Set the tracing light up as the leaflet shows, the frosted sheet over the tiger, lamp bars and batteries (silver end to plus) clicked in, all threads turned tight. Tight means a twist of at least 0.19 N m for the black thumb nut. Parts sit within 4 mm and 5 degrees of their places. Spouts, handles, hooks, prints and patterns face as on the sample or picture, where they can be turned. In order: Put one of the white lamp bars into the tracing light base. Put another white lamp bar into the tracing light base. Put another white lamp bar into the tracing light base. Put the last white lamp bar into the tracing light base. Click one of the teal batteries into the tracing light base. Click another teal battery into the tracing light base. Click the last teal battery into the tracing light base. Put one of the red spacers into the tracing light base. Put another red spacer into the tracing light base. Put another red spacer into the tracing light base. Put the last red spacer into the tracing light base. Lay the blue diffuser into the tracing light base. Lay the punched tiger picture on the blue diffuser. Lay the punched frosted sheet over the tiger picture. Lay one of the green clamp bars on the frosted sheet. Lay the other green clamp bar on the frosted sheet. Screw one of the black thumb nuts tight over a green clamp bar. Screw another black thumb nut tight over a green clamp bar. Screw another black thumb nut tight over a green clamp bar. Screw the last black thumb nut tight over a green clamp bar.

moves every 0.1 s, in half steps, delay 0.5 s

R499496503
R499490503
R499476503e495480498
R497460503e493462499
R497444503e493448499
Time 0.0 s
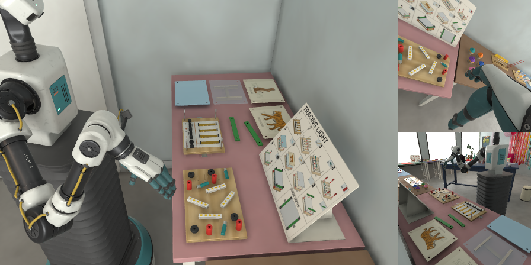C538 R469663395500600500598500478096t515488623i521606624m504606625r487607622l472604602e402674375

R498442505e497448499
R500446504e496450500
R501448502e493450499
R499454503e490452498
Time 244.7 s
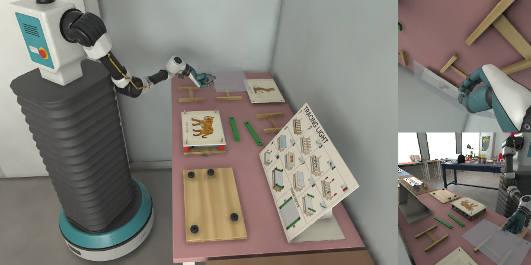C538 R522699619599490508510600501000t516540623i523553624m506553623r490543556l478541551e422678559

R498496501
R501496502
hold
hold
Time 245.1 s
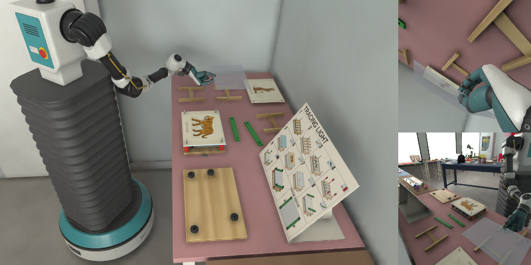C538 R522698618599490508510600501000t516540623i523553624m506553623r490543556l478541551e421678559

hold
R483490496
R469486493t499506498i500496498
R452482489
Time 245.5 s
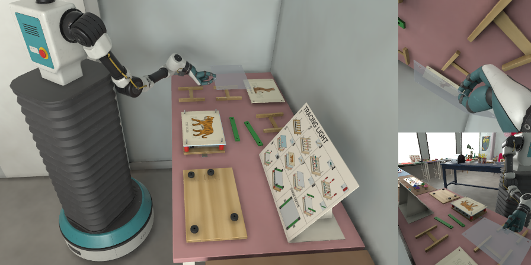C538 R522698619599490508510599501000t516540623i523553624m506553623r490543556l478541551e422678560

R445478488
R443476487t500507498i499498499
R448478489
R465486493
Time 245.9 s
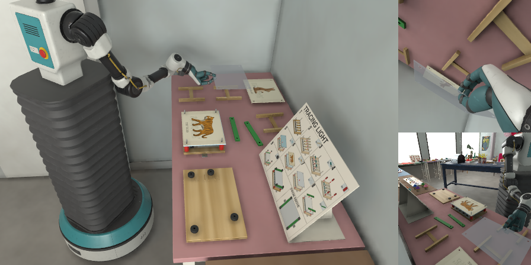C538 R520698618599490508510600501000t515540623i523553624m506553623r490543556l478541551e420679559

hold
hold
hold
hold
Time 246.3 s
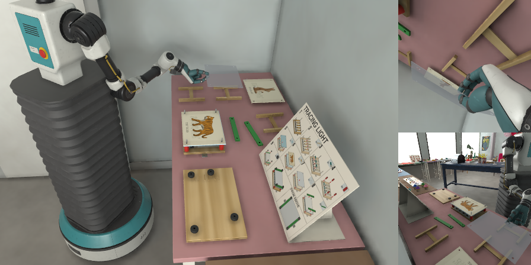C538 R510694616599490508510600501000t515540623i523553624m506553624r490543556l478541551e412682556

hold
hold
R496496502
hold
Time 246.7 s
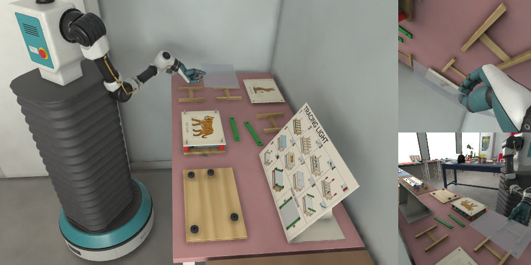C538 R508693616599490508510600501000t515540623i523553624m506553624r490543556l478541551e410682556

hold
hold
B500500496
B499501485
B498503469
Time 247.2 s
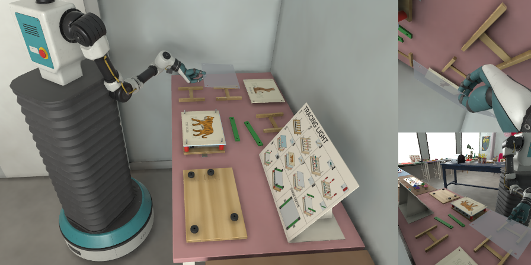C538 R508693616599490508510599501000t515540623i523553624m506553624r490543556l478541551e410682556

B497505454
B496507442
B496507432
B496508427
B496508427
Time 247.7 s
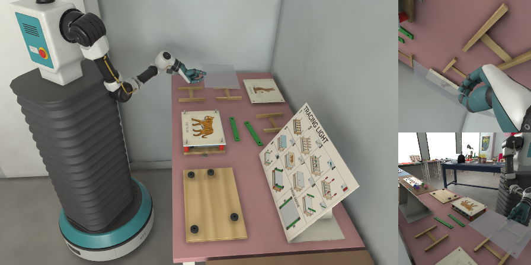C538 R509694614599490506510600501000t515540623i523553624m506553624r490543556l478541551e410682555

B496507430
B496506437
R498498501 B497505449
B498504465
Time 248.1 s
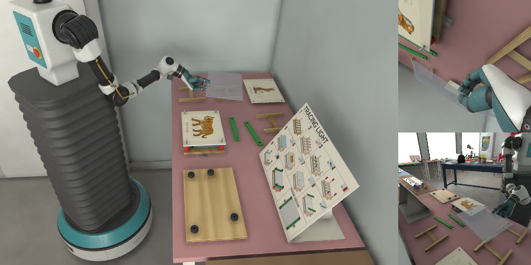C538 R513693589599490490510599499000t515540623i523553624m506553624r490543556l478541551e407682547

B499502482
hold
hold
hold
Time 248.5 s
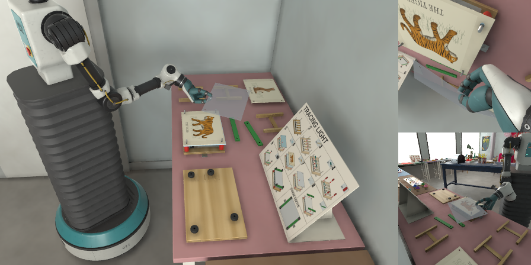C538 R514693555595490469510599497000t515540623i523553624m506553624r490543556l478541551e400682536

hold
hold
R492476492500498500500
R488462477500494500500
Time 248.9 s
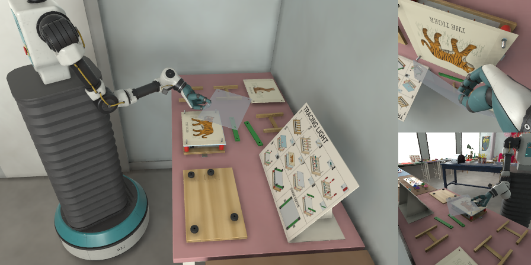C538 R513693547593490464509599496000t515540623i523553624m506553624r490543556l478541551e399682535

R479468450498486501500
R468494427496480502500
R452516414496474502500
R435526416498470501500
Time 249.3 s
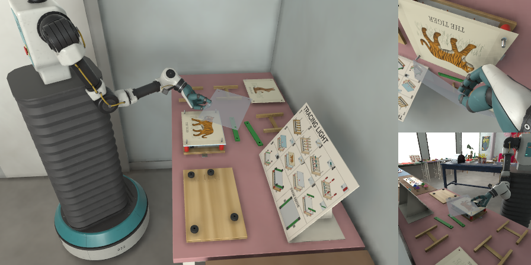C538 R513693548593490464509600496000t515540623i523553624m506553624r490543556l478541551e399682535

R421532433496470502500
R412530454496470502500
R414528475496474502500
R426524487498478501500
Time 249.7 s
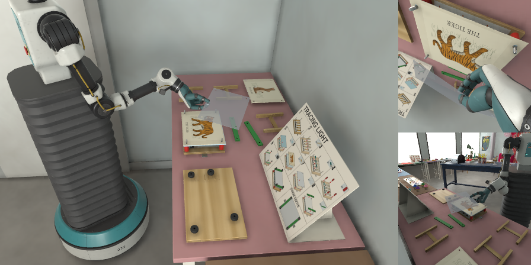C538 R510689540596491472509600496000t515540623i523553624m506553624r490543556l478541551e395684526

R446524496498486501500
R467524499498490501500
R486516502
hold
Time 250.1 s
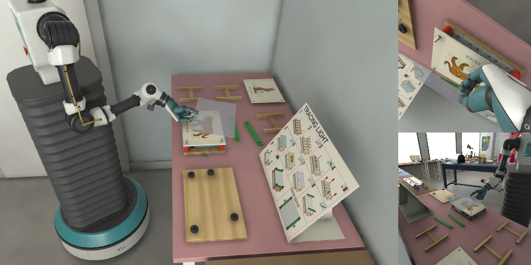C538 R496696527599492492508600496000t515540623i523553624m506553624r490543556l478541551e378685501

hold
hold
hold
hold
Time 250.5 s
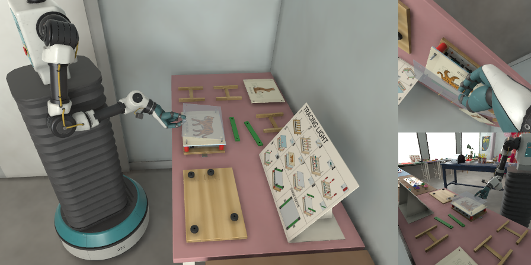C538 R484701525600492504508600496000t515540623i523553624m506553624r490543556l478541551e366682493

hold
R503498503
hold
hold
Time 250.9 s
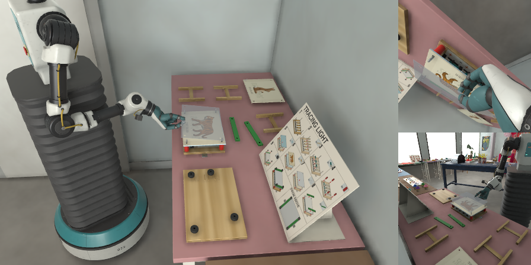C538 R484702525600492505508600496000t515540623i523553624m506553624r490543556l478541551e365681492

hold
R502502504502496495500
R502508506502492490500
R502508504503492492500
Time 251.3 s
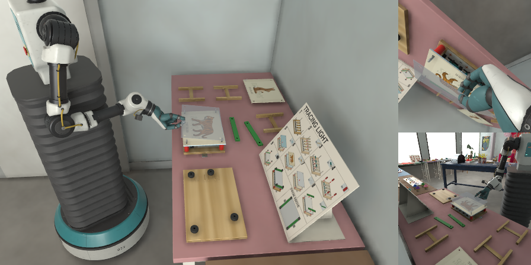C538 R484702525600492505508600496000t515540623i523553624m506553624r490543556l478541551e366681492

hold
hold
hold
R500498504499500503500
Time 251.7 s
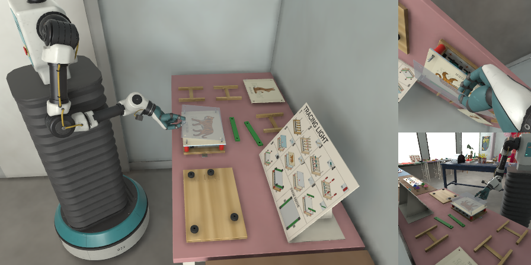C538 R484702525599491505509600497000t515540623i523553624m506553624r490543556l478541551e366681492

R502500504498500505500
R502500504497500508500
R502500504498500510500
hold
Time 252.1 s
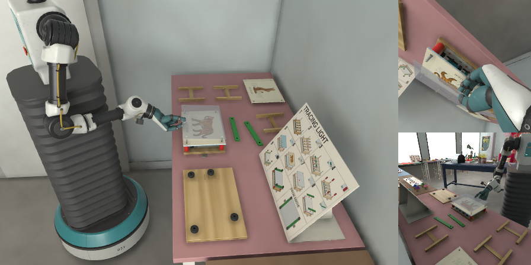C538 R485703526599488508512599499000t515540623i523553624m506553624r490543556l478541551e365680490

hold
hold
hold
R501500502500500515500t501506498m500499500
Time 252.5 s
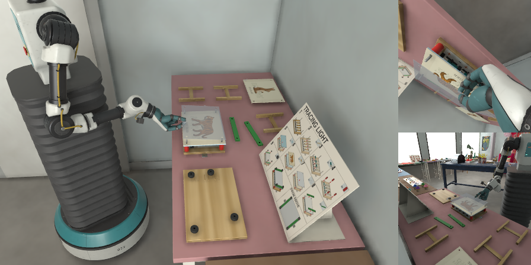C538 R485703526599492509509600497000t515540623i523553624m506553624r490543556l478541551e366681491

R501502502498500531500t501505499i500498500
R501500502495500541500t501504499i500499500
R502500504495500541500
R502502504495500541500i500498499
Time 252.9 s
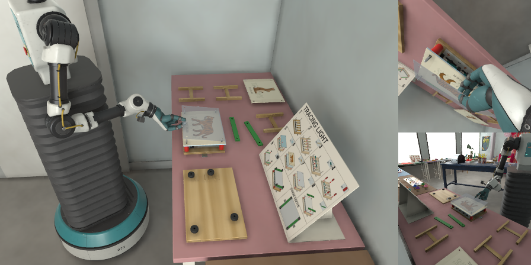C538 R485704526599494509506600497000t515540623i523553624m506553624r490543556l478541551e366681491

R502502504495500541500t500503499
R501502502496500543500
R501502502496500543500i500499500
R503502501495502541500r500500501
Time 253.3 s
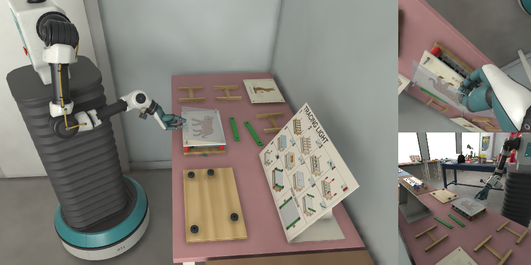C538 R485705526599514509487599495000t515540623i523554625m506553624r490543556l478541551e373682491

R503500503496502538500
R502500504498500527500
R501498502
hold
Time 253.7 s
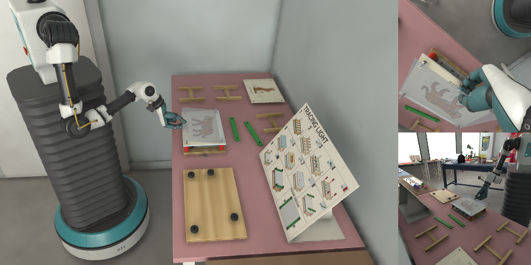C538 R484707526591541508460591493000t515540623i524554624m506553624r490543556l478541551e387681490

hold
hold
hold
R499498503t500502500l500500501
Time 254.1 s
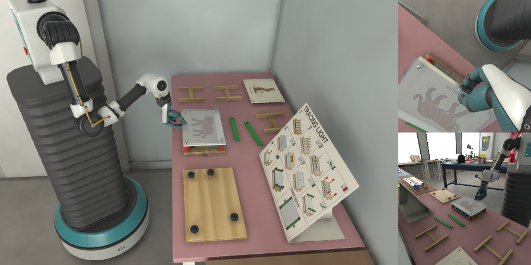C538 R485708526581558507442581492000t515540623i524554625m506554625r490543557l478541551e395680491

R496498502t500501500i500499500m500499500l500500501
R492498501t500499500i500501500m500501500l500500499
R487496501t500497500i500503500m500504500l500500499
R480492499t500495500i500506500m500506500
R474486500t500490500i500509500m500511500r500499502l501498502
R473474498500500494500t500492500m500508500r500497504l501498505
